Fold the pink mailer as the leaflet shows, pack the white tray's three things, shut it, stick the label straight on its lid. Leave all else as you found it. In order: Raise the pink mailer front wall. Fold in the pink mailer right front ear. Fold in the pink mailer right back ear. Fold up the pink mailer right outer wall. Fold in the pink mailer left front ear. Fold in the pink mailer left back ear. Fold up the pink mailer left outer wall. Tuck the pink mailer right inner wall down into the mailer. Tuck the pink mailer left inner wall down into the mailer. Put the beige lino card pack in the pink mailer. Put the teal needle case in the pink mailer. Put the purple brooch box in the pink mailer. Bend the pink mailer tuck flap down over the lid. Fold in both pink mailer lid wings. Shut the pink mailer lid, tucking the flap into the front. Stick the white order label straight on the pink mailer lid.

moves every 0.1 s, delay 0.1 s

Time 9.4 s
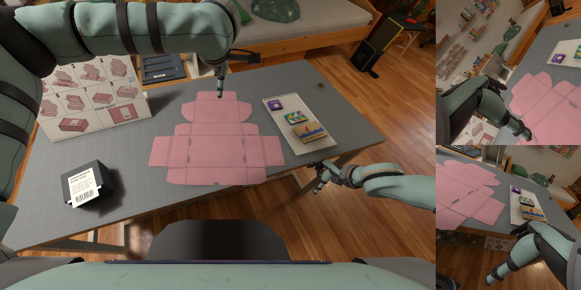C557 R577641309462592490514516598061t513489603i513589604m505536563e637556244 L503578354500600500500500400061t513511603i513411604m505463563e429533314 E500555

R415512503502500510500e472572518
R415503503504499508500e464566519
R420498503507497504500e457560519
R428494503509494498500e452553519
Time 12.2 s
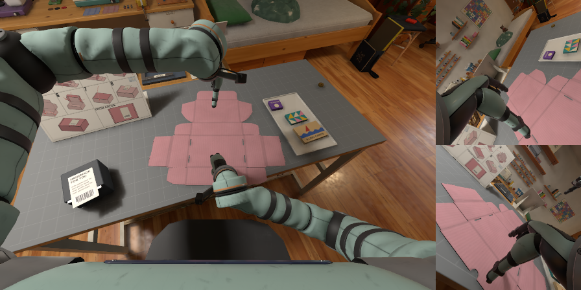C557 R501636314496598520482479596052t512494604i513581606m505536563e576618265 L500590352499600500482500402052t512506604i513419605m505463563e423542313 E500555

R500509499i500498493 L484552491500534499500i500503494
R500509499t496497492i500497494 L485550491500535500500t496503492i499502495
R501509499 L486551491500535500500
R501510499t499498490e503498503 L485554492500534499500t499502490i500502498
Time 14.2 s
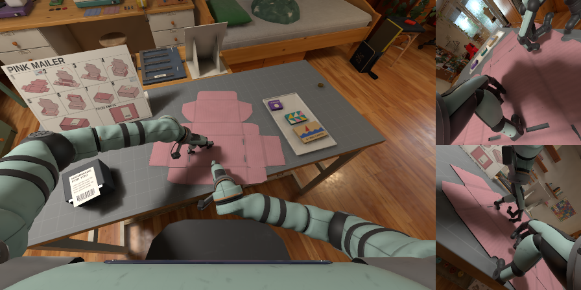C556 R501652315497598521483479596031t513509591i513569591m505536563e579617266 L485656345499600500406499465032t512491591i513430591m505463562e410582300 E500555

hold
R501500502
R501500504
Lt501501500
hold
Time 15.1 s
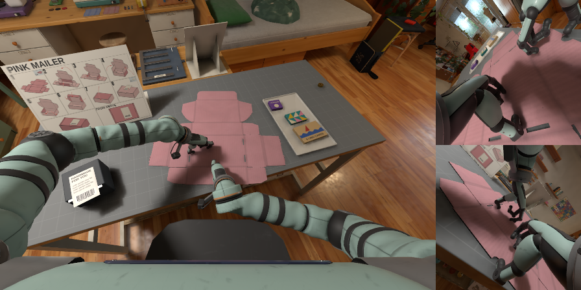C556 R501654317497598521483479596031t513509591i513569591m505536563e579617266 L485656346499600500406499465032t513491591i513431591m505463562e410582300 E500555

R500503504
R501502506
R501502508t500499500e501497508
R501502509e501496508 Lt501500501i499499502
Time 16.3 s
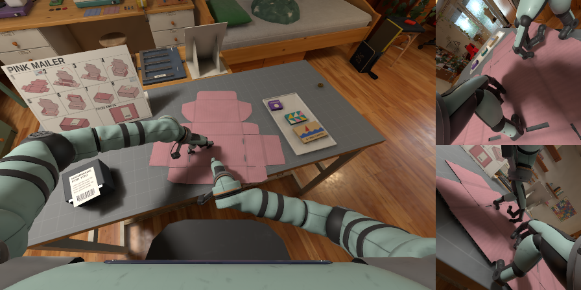C556 R501654319497598521483479596031t513509591i513569591m505536563e579616269 L485656346500600501406500465031t513491591i513430591m505463562e410582300 E500555

R501503509
R501500509501500500500
R501498507502500500500t499502499
R500496506503500500500
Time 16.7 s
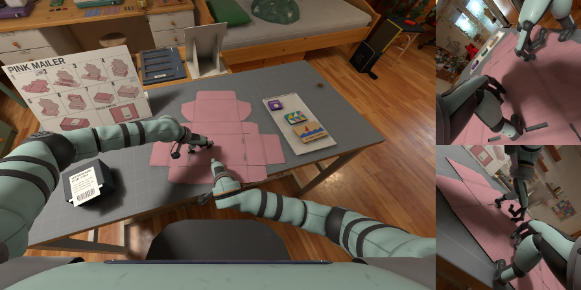C556 R501655320497598521483479596031t512509591i513569591m505536563e578617269 L485656346500600501406500465031t512491591i513430591m505463562e410582300 E500555

R500494505504500500500 Lt503501501
R500491504505500500500t500503499 Li500499502
R500490505505500500500e502498504
R500490505505500500500 Lt503502501i500500502
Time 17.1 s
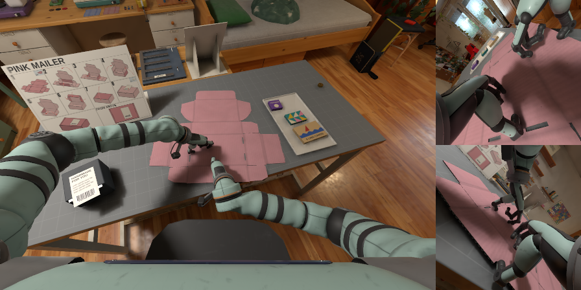C556 R501653320497596527482473595033t512508592i513569591m505536563e579617268 L485656346500600501406500465031t512490591i513430591m505463562e410582300 E500555

R500490506505500500500t500504498
R500490506505500500500t500505498
R499490507505500500500
R499491508t500506497
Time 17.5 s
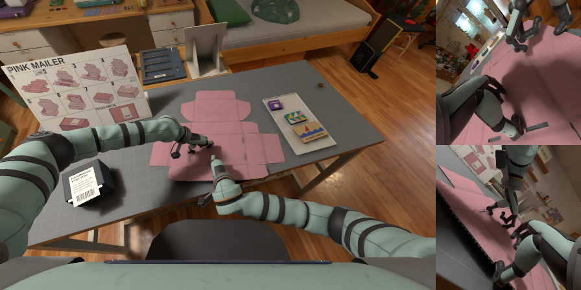C556 R501648321497594535482465592034t512507592i513569591m505536563e580616269 L485656346500600501406500465032t512491591i513430592m505463562e410582300 E500555

R499492509
R499493510499500500500
R499494511498500501500t500506497
R499494512498501501500 Li500500501
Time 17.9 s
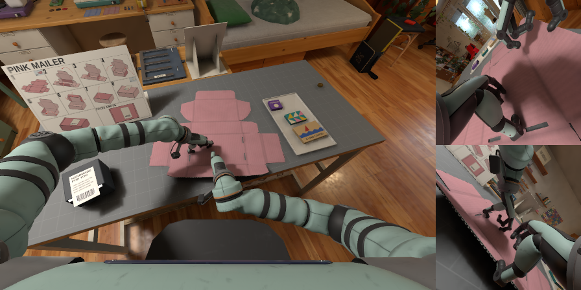C556 R501646323497594534482466592032t512508591i513569591m505536563e579616270 L485656346500600501406500465031t512491591i513430592m505463562e410582300 E500555

R499495513498501500500t501505498 Lt504502500
R499496514498500500500
R499497514498500500500
R499499515497501500500 Lt505502500
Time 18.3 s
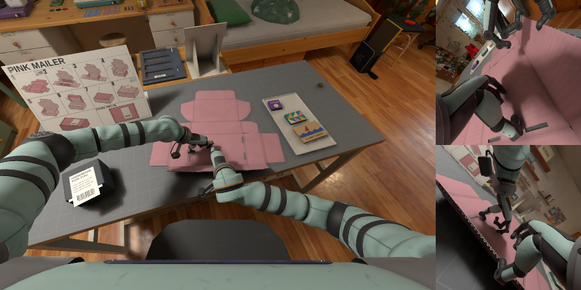C556 R500642326496596529482471594029t512512590i513569591m505536563e578615273 L485656346500600501406500465032t512491591i513430592m505463562e410582300 E500555

R499500517497501500500t502501499e497495512
R499502522496501500500
R499505526494501499500t503499500
R499510529493501499500t503497500 Lt506502500
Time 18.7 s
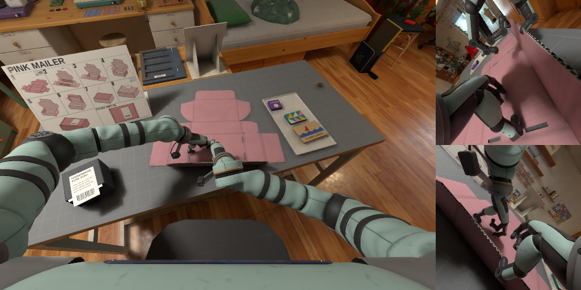C556 R500640332496597523482477596026t511514589i513569591m505536563e577613277 L485656347500600501406500465032t512491591i513430592m505463562e410582300 E500555

R500516529493500500500t504495501
R500522526493500500500t504494502
R501524521493500500500t505491502e497491514
R500518511496500501500t505486502 Li500500501
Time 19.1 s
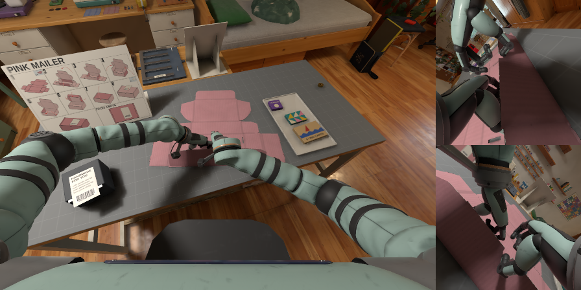C557 R500645341498599510482489598025t513515590i513569591m505536563e574609283 L485656346500600501406500465032t512491591i513430591m505463562e410582299 E500555

R501504505t502493500
Rt500496500
Rt499498500
Rt498500500 Lt506502501
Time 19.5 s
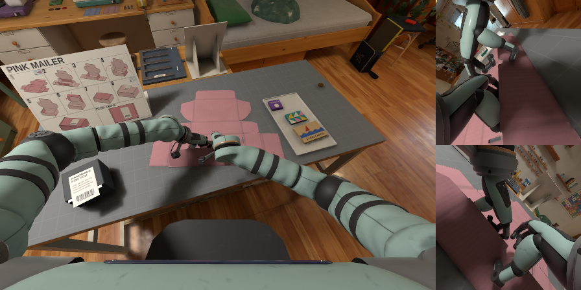C557 R501647343497600509482491598036t516505591i513569591m505536563e574607285 L485656346500600500406500466032t513491591i513430591m505463562e411582299 E500555

R500498500t498502499
R500486496500496500500
R501472492499490499500t498503499
R502462488499485499500t498503499 Lt505502500
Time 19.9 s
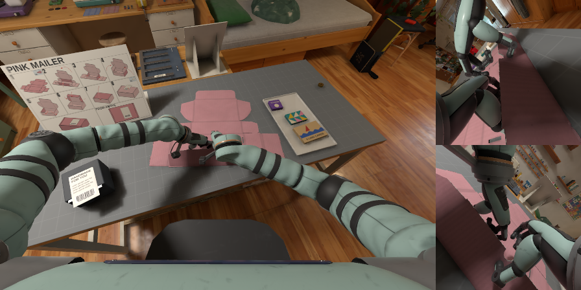C557 R501642341497600508475492597034t514506591i513569591m505536563e576606286 L485656346499600500406500466032t513491591i513430591m505463562e411582299 E500555

R504457486499481499500e522482513
R510464485499480498500t499501500 Li499499502
R518475485498480498500 Lt504502501
R530487483498478498500 L501508495500500499500
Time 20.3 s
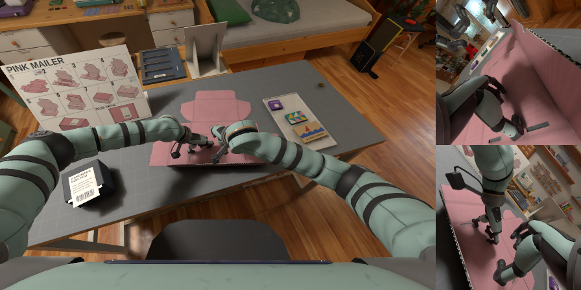C557 R505627334497600506448493585032t512509591i513569591m505536563e588599289 L485656346500600500406500466032t513491591i513430592m505463562e411582299 E500555

R540496481498474498500 L503506492
R550501478497469498500t501500500 L506504490499502500500i499499501
R557503475497466498500 L508501488499503500500
R559503474497469498500 L508499488500502500500t503501501e502499501
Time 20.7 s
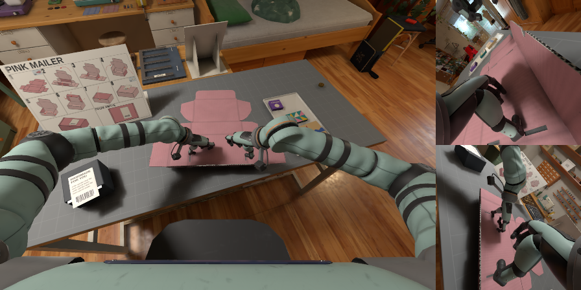C557 R523627326499600503420497560032t513509591i513569591m505536563e607590283 L487656343500600500405500468033t513492591i513431592m505463562e410581298 E500555

R556504475497474498500 L506497491500502500500e501497502
R546508479498482499500 L506495492500503500500t499500500i499499500
R535513484499490500500 L506493491500504499500t498499499i500500499
R523522489 L507492490500504499500t497498499
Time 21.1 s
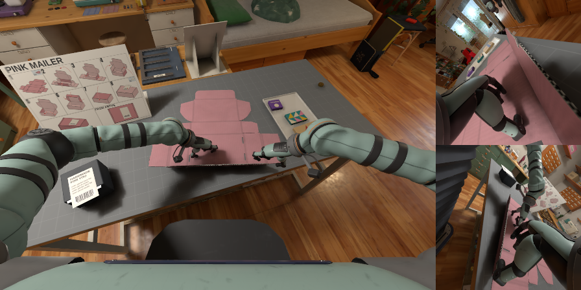C557 R545631316500600501405500530032t513509591i513569591m505536563e625574271 L489654339500600500404500472034t515493592i512429593m505463562e410580299 E500555

R512530493 L508494489500504500500
R505527497 L508498488500504500500
R501520498 L507502488500504500500
R500511499 L505505490
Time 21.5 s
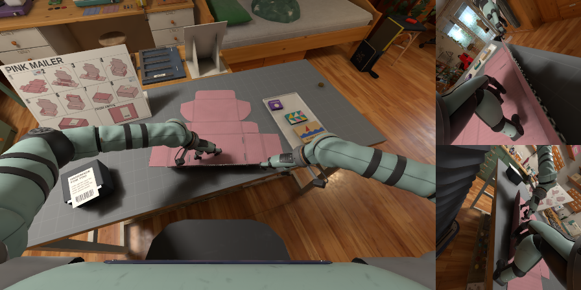C557 R550643314500600500404500528032t513509591i513569591m505536563e626578265 L493653334500600501402500478032t513491591i513430592m505463562e411581299 E500555

L503507493500501500500
L501507495
L500507496
L499507497
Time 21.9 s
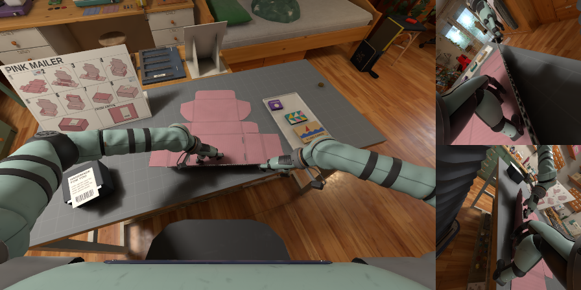C557 R550644314500600500404500528032t513509591i513569591m505536563e626578265 L494656332500600501402500479032t512491591i513430592m505463562e412582299 E500555

L499509497t501500500
Lt502501500i500501500
hold
hold
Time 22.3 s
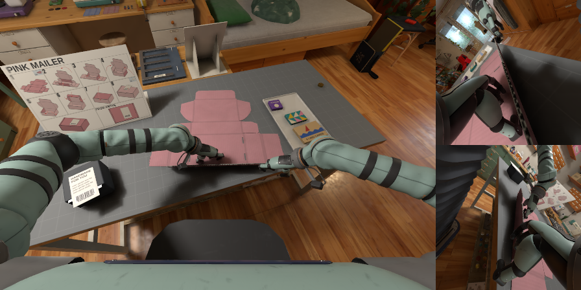C557 R550644315500600500404500528032t513509591i513569591m505536563e626579266 L494656333499600501402500479031t511491591i513430591m505463562e412583300 E500555

L499509498t503501500i500501501
Lt504501500
L499509498
R499499499 Lt504501501
Lt505501501
Li500501502
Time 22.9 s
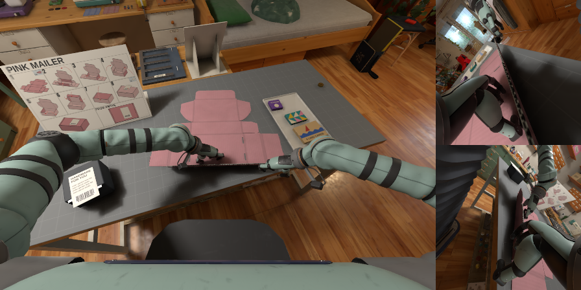C557 R550644314500600500404500528032t513509591i513569591m505536563e626579266 L495656333499600501402500479032t511491591i513430591m505463562e412582300 E500555

hold
Lt505501501
hold
R500498504 Lt506501500
R500498511
R499499516
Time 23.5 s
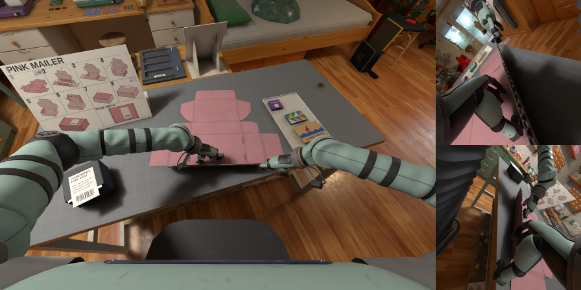C557 R550644316500600500404500528032t513509591i513569591m505536563e626579266 L495656333500600501402500480032t512491591i513430591m505463562e412582300 E500555

R499499518
R499499518 Lt507501500
R500499519
R498499520
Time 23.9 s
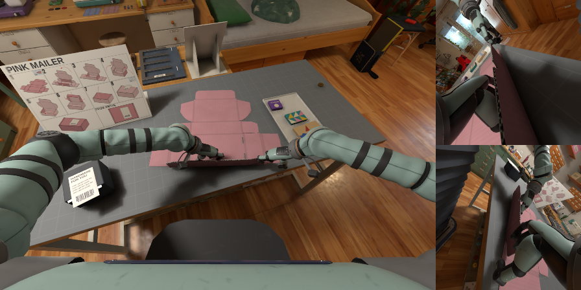C557 R550644324500600500404500528032t513509591i513569591m505536563e623579271 L495656333500600501402500480032t512491591i513431591m505463562e412582300 E500555

R495499522
R489499521500505500500i499501501
R482499517500513500500 Lt507500500
R477499511500518499500e487512507
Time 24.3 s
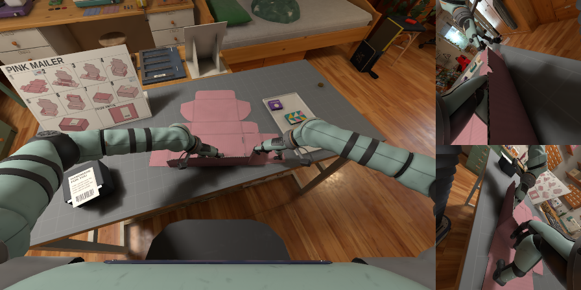C557 R547644333500600500406500533032t513509591i513569592m505536563e619581276 L495656333500600501402500480032t512492591i513431591m505463562e412582300 E500555

R473499504500520499500i499501500e486517503 Li499500501
R473499497501519500500 Lt507500500
R475500490501517500500 Lt508500500
R477500485501516500500
